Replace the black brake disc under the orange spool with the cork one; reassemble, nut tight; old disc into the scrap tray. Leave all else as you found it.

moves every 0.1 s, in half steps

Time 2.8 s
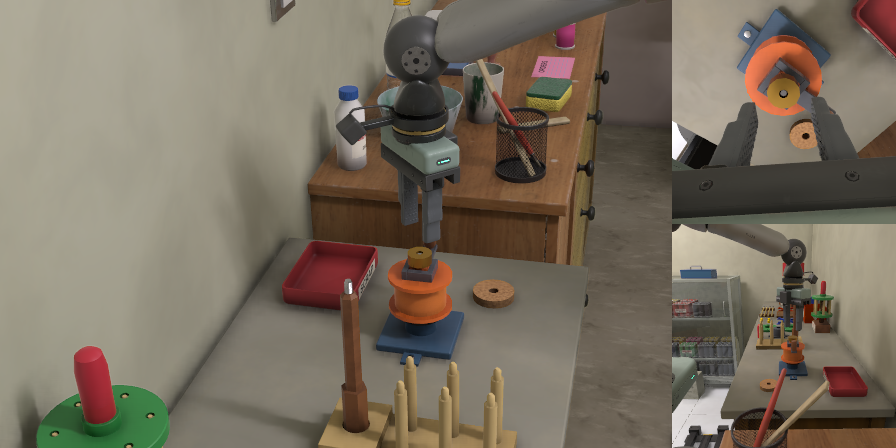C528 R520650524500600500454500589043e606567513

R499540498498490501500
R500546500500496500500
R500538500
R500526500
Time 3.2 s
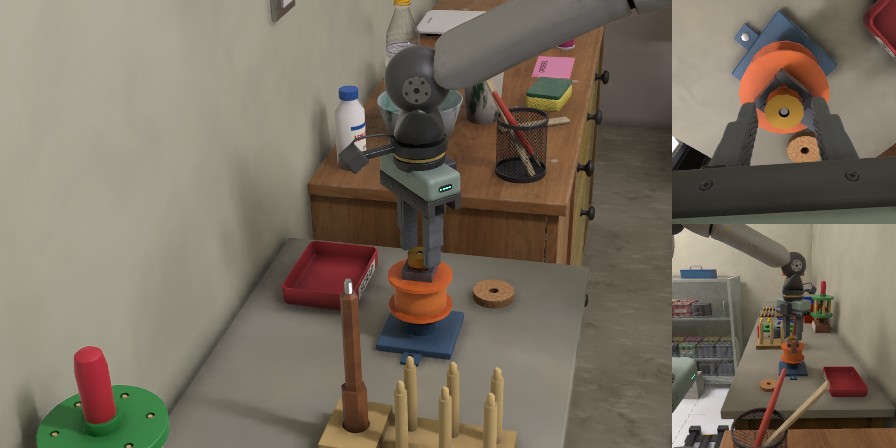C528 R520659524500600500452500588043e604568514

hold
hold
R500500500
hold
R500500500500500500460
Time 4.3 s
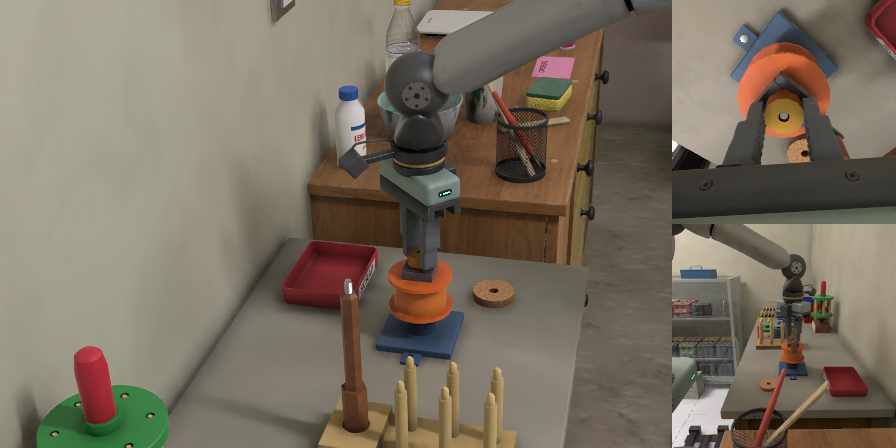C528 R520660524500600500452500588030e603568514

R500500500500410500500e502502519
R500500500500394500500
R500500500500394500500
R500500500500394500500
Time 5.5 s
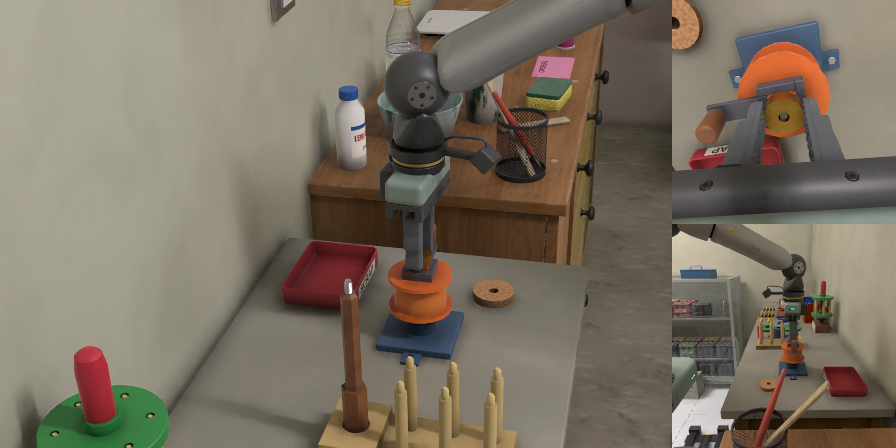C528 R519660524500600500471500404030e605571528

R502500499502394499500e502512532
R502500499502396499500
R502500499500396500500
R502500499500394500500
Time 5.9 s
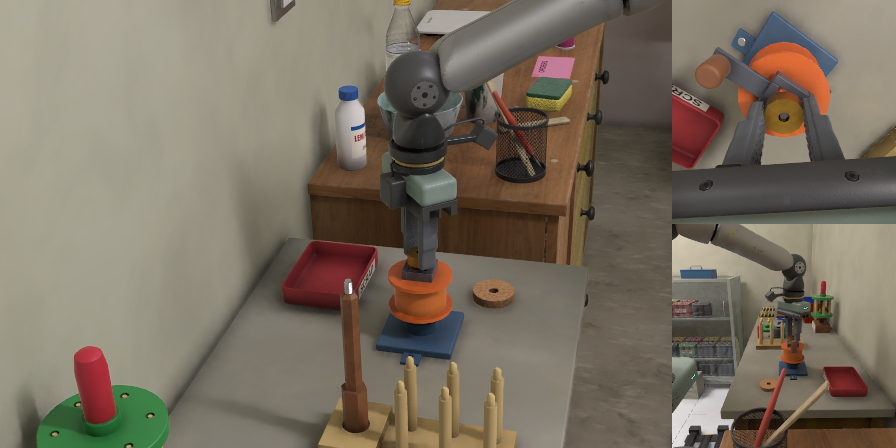C528 R519660523500600500549500413030e605574535

R502500499502394499500e500522540
R500500500502396499500
R500500500500394500500
R500500500500394500500
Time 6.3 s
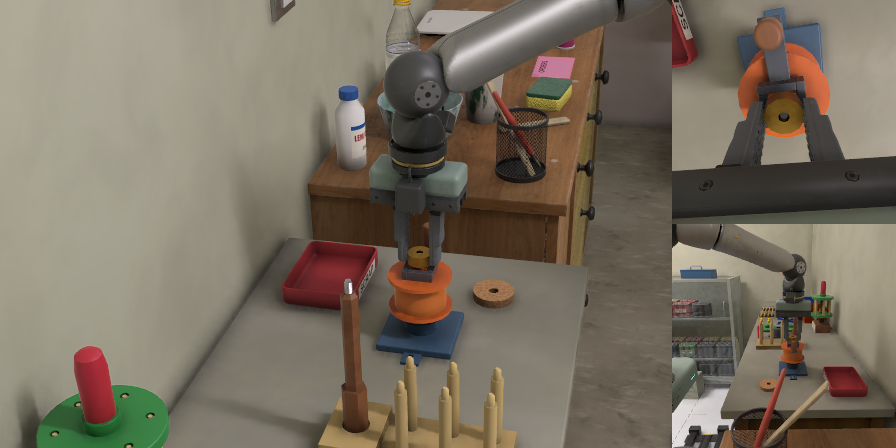C528 R519660523500600500597500475030e605579544

R500500500500396500500e495530545
R500500500500396500500
R500500500500396500500
R500500500500396500500e493538541
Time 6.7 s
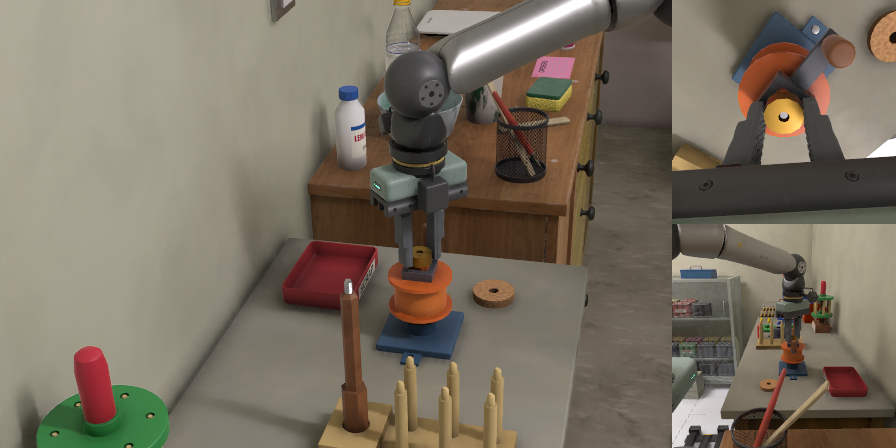C528 R520660523500600500585500552030e604586553

R500500500500394500500
R500500500500394500500
R500500500500396500500e488542535
R500500500500396500500
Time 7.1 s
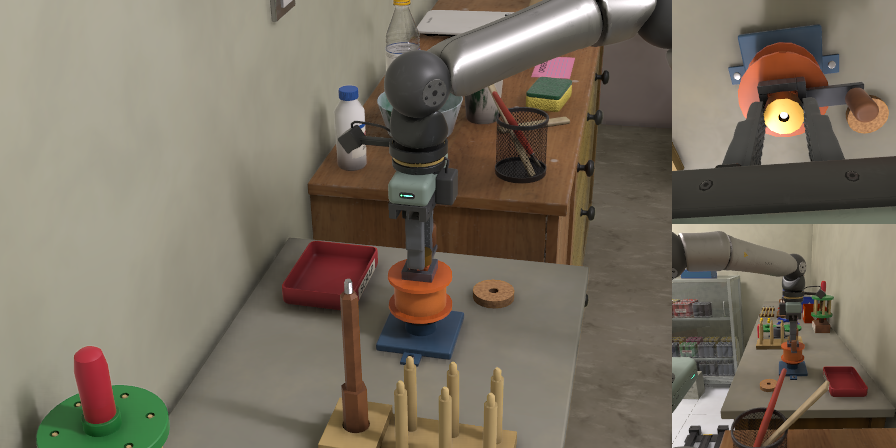C528 R520660524500600500522500598030e602595561

R500500500500402500500
R500500500500440500500
R500500500500480500500
hold
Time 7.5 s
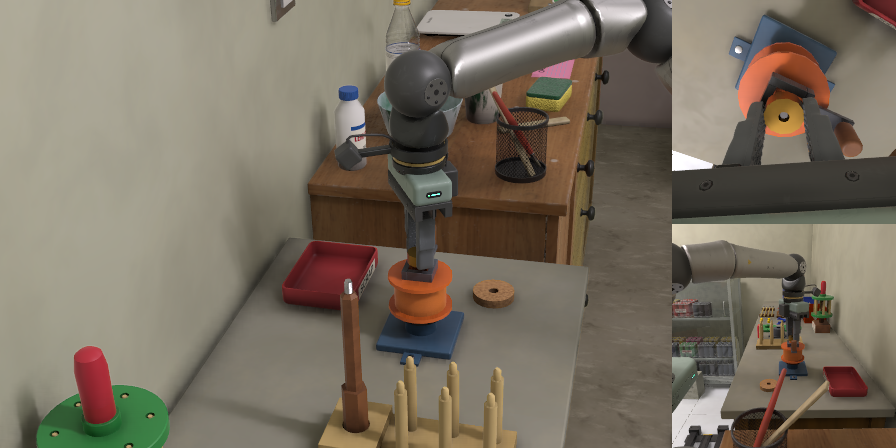C528 R520660524500600500475500597030e600600565

hold
R500500500500500500510
hold
hold
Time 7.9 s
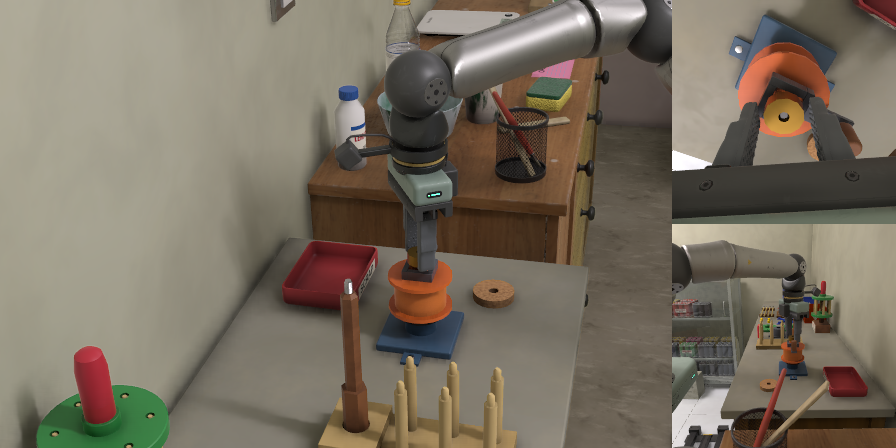C528 R520660524500600500475500597040e600600565

hold
R500500500500508500500
R500500500500546500500e504486489
R500500500500588500500
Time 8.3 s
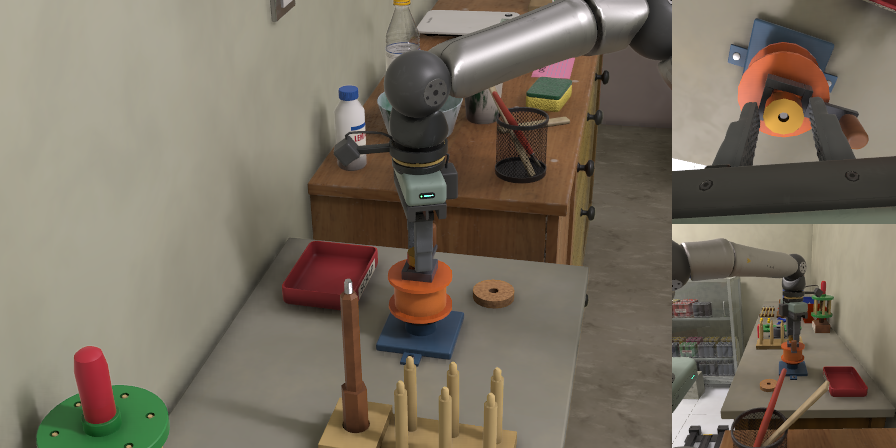C528 R520660524500600500499500600040e601598564

R499498498500606500500
R499498498500608500500e511458468
R500500500500610500500
R500500500500610500500
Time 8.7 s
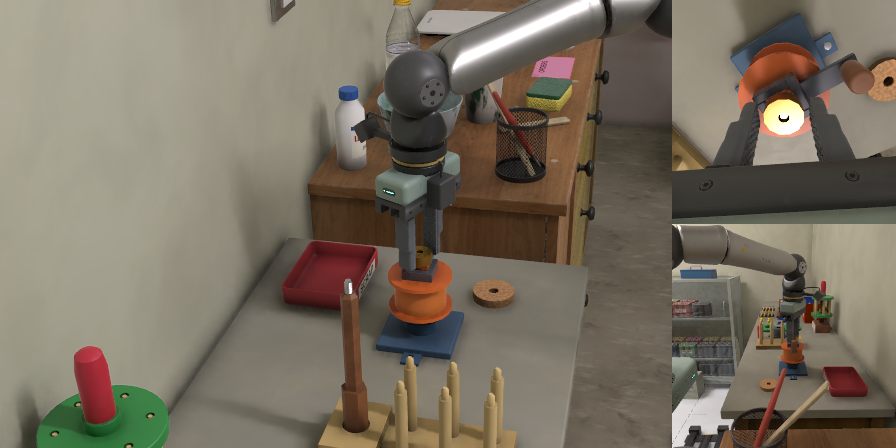C528 R520660524500600500574500568040e603589556

R500500500500608500500e509464460
R500500500500608500500
R500500500500610500500
R500498500500610500500e505470460
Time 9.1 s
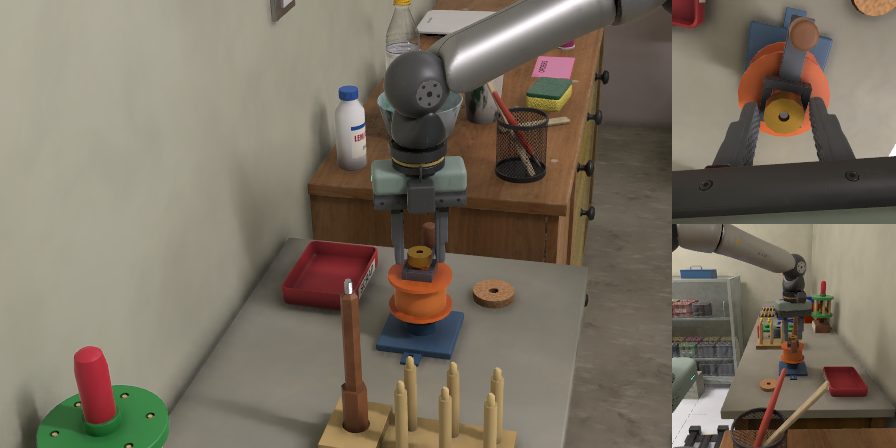C528 R519660523500600500600500491040e605581547

R500500500500610500500
R500500500500608500500
R500500500500608500500
R500500500500610500500e500482464
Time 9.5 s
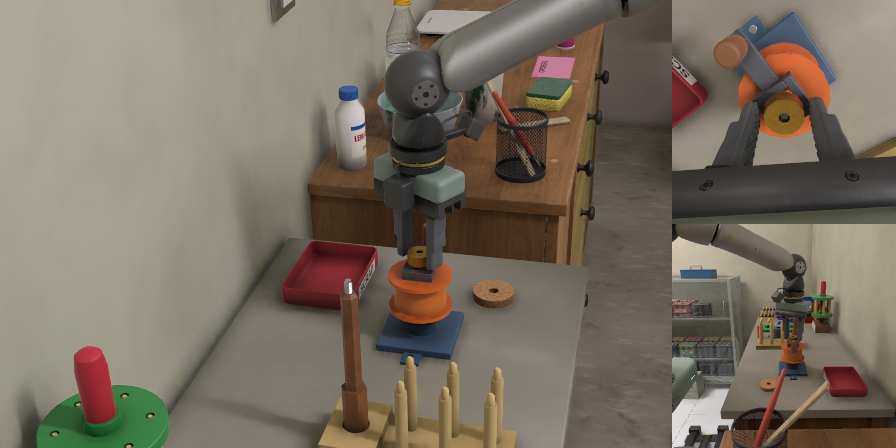C528 R519660524500600500560500420040e605575537

R500500500500608500500
R500500500500608500500
R500500500500610500500
R500500500500610500500e498488472
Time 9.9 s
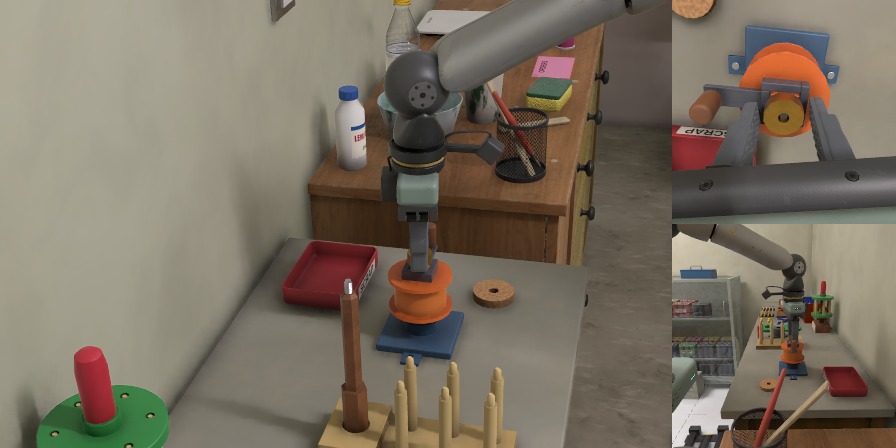C528 R519660523500600500480500402040e605572529

R500500500500608500500
R500500500500608500500
R500500500500608500500
R500500500500610500500
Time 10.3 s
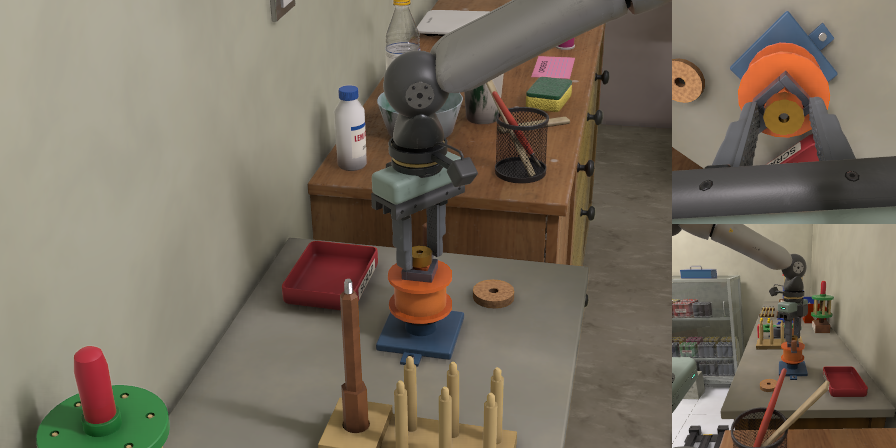C528 R519660524500600500414500449040e604570523

R500500500500610500500e500496482
R500500500500608500500
R501500502500608500500
R500498500501610502500
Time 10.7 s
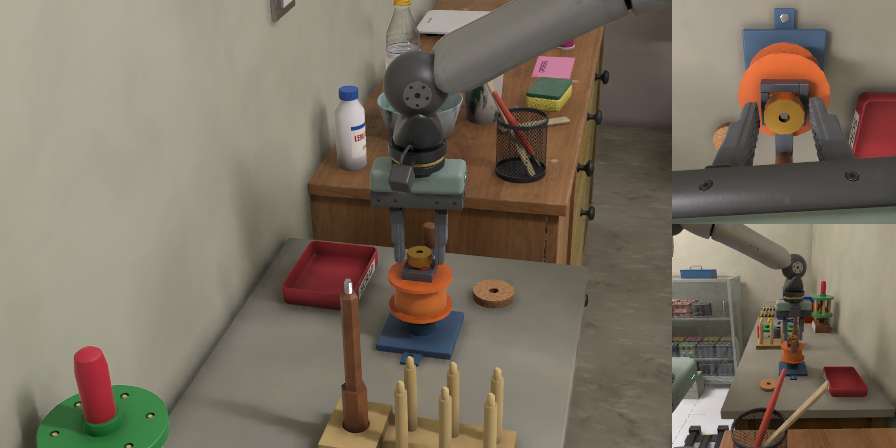C528 R520660524500600500404500529040e604569519

R500500500501610502500
R500500500500610500500
R500500500500608500500e497500490
R500500500500600500500
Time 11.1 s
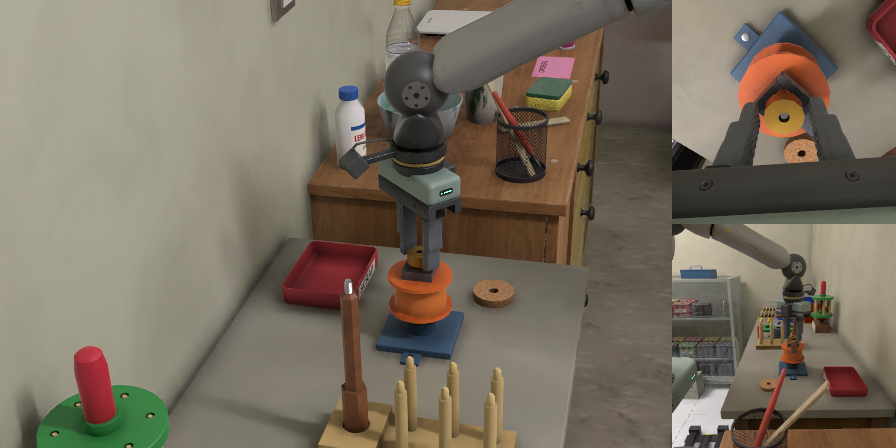C528 R519660524500600500457500590040e604568515

R500500500500564500500
hold
hold
R500500500500500500460
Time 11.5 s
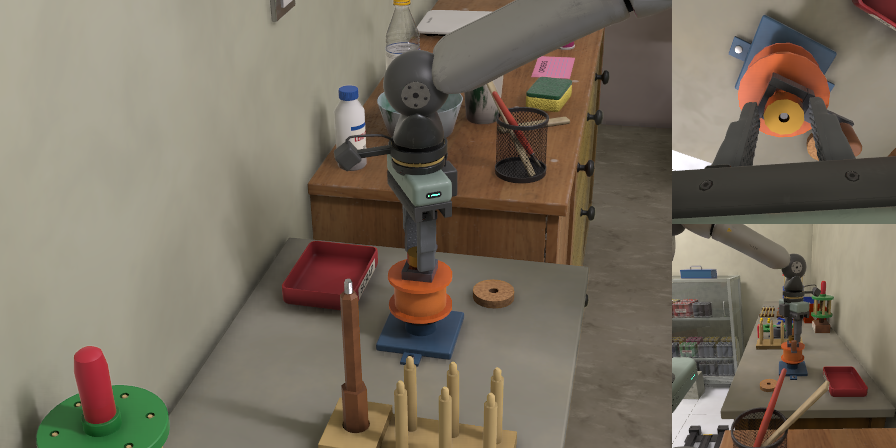C528 R519660523500600500475500597034e603568514

hold
hold
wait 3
R500500500500454500500
R500500500500406500500
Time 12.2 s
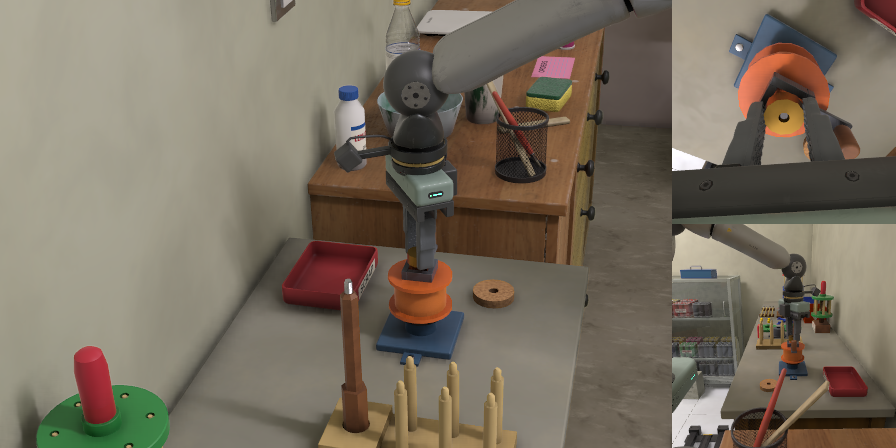C528 R519660523500600500462500592030e603568514

R500500500500390500500
R500500500500390500500
R500500500500392500500e502504523
R500500500500392500500
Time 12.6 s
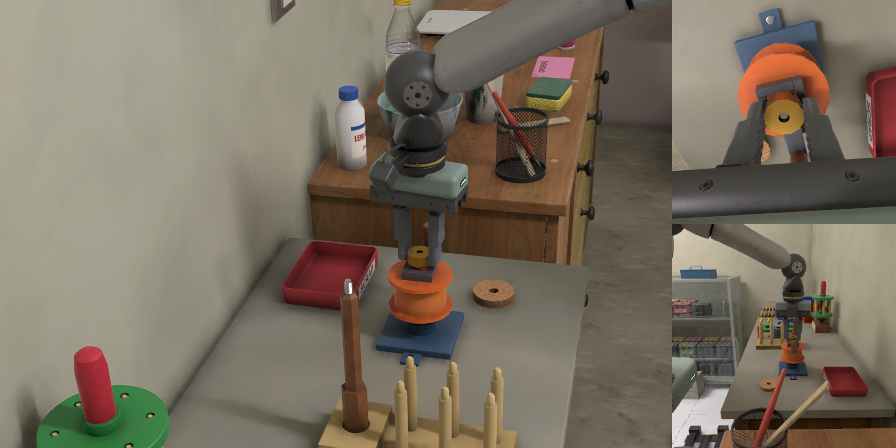C528 R519660523500600500406500533030e604569518

R500500500500390500500
R500500500500390500500
R500500500500390500500
R500500500500390500500e502508528
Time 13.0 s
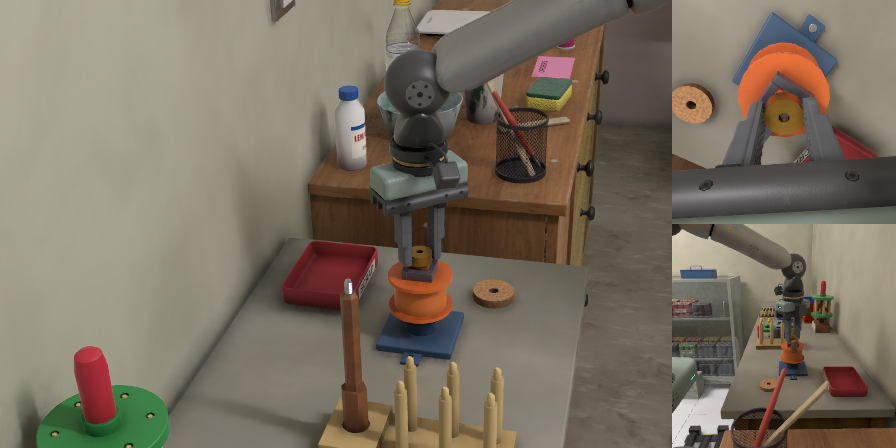C528 R519660523500600500412500452030e605569522

R500500500502392499500
R500500500502392499500
R500500500500390500500e501508530
R500500500500390500500
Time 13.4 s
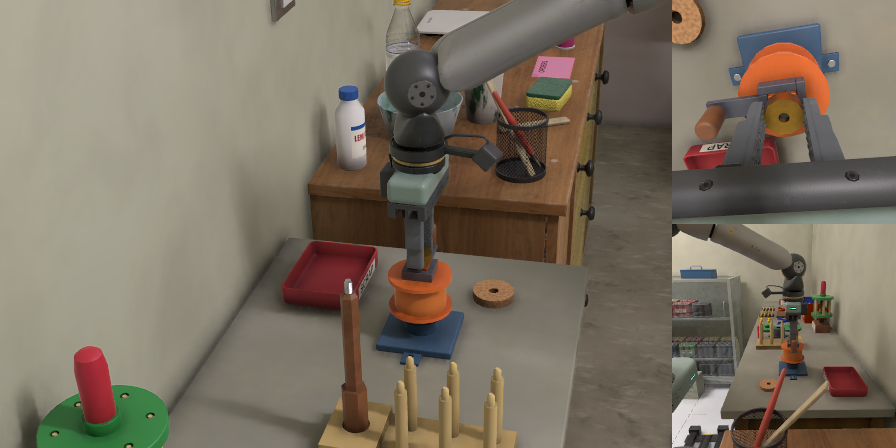C528 R520660524500600500477500403030e605571528

R500500500502390499500
R500500500502390499500e500516536
R500500500500392500500
R500500500500390500500
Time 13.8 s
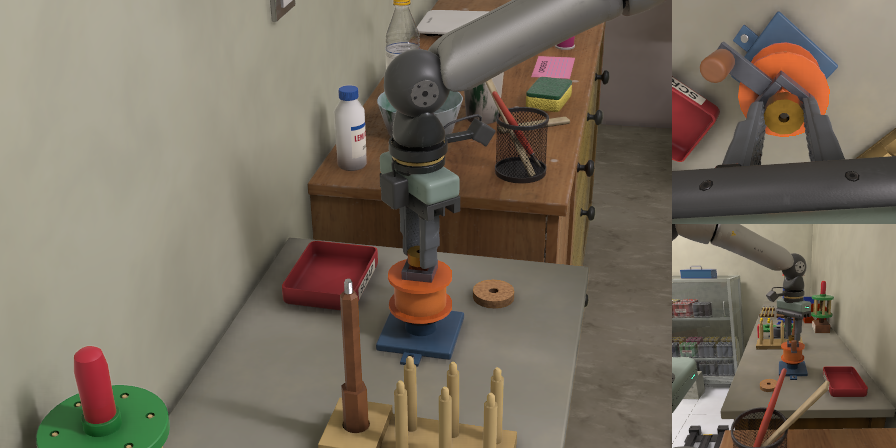C528 R520659524500600500557500418030e605575536

R500500500500390500500e498522541
R500500500500392500500
R500500500500392500500
R500500500500390500500e497532544
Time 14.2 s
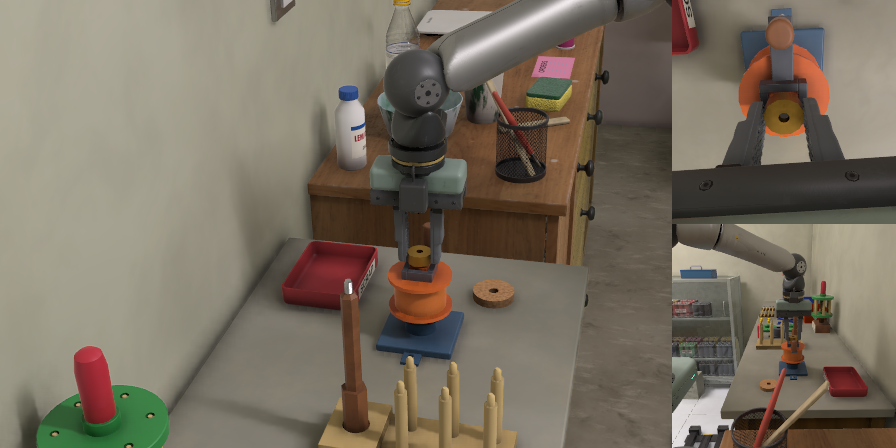C528 R519659524500600500599500487030e605580545

R500500500500390500500
R500500500500392500500
R500500500500392500500e492538544
R500500500500390500500
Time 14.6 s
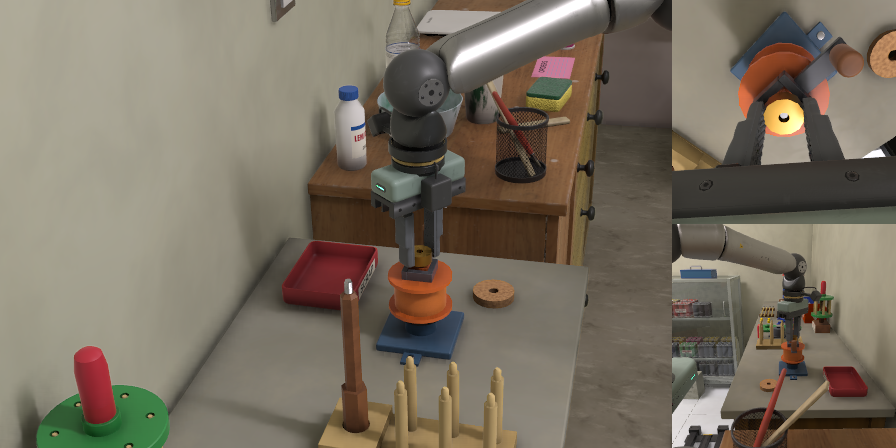C528 R519659524500600500576500565030e604588554

R500500500500390500500
R500500500500392500500e489544537
R500500500500392500500
R500500500500398500500
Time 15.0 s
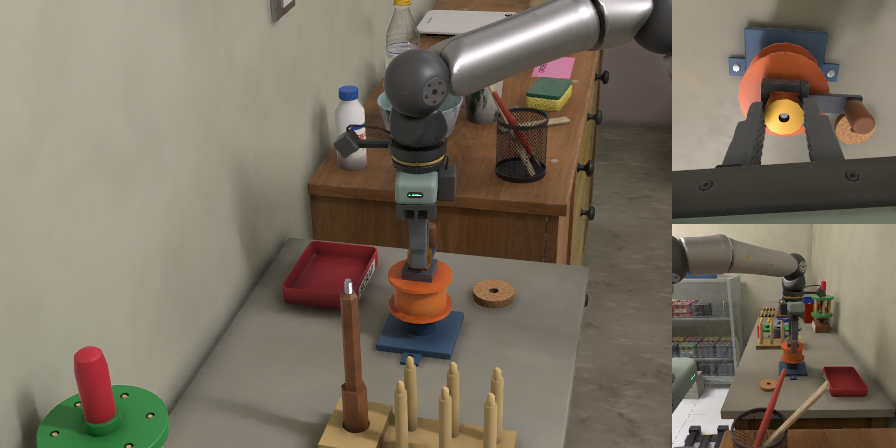C528 R519659524500600500503500600030e601597562

R500500500500438500500
R500500500500478500500
hold
hold
